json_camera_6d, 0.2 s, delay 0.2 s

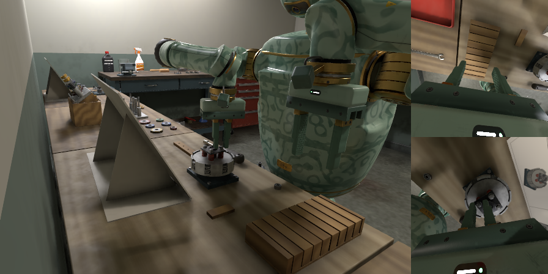R 42 18 721, -2 95 30, -98 3 -18, 17. L 186 29 452, -3 95 31, -52 -28 81, 60. Base. Camera 342, 2 -95 -31
{"right": {"position": [0.042, 0.018, 0.721], "rotation": [0.177, 0.302, -0.937, -0.984, 0.033, -0.175], "gripper": 0.017}, "left": {"position": [0.186, 0.029, 0.452], "rotation": [-0.855, 0.133, -0.501, -0.517, -0.280, 0.809], "gripper": 0.060}, "base": [0.000, 0.000, 0.000]}

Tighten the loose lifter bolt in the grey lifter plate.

{"right": {"position": [0.042, 0.017, 0.721], "rotation": [0.917, 0.135, -0.376, -0.399, 0.267, -0.877], "gripper": 0.017}, "left": {"position": [0.186, 0.029, 0.452], "rotation": [-0.855, 0.133, -0.501, -0.518, -0.280, 0.809], "gripper": 0.060}, "base": [0.000, 0.000, 0.000]}
